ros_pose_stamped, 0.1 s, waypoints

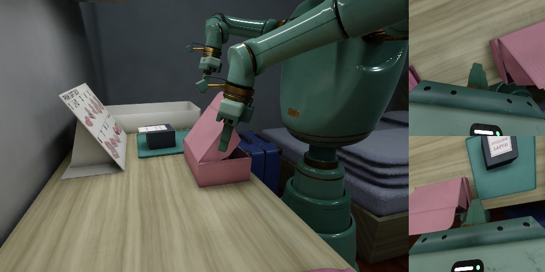R 435 -174 246, 28 2 -96, 2 -100 -2, 0. L 484 200 152, 21 -12 -97, -55 -84 -1, 0. Base. Camera 673 726 355, -25 -92 -30, -96 26 -1
right_pose: {position: {x: 0.4352, y: -0.1737, z: 0.2462}, orientation: {x: -0.990, y: -0.010, z: -0.141, w: 0.011}}
right_gripper: {position: 0.0000}
left_pose: {position: {x: 0.4838, y: 0.2002, z: 0.1516}, orientation: {x: 0.951, y: -0.283, z: 0.117, w: 0.030}}
left_gripper: {position: 0.0000}
base: {forward: 0.0000, left: 0.0000, turn_left: 0.000}

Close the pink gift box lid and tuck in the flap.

right_pose: {position: {x: 0.4389, y: -0.1390, z: 0.2728}, orientation: {x: -0.991, y: -0.007, z: -0.137, w: 0.006}}
left_pose: {position: {x: 0.5062, y: 0.1899, z: 0.1503}, orientation: {x: 0.909, y: -0.407, z: 0.085, w: 0.030}}
base: {forward: 0.0001, left: 0.0000, turn_left: 0.000}
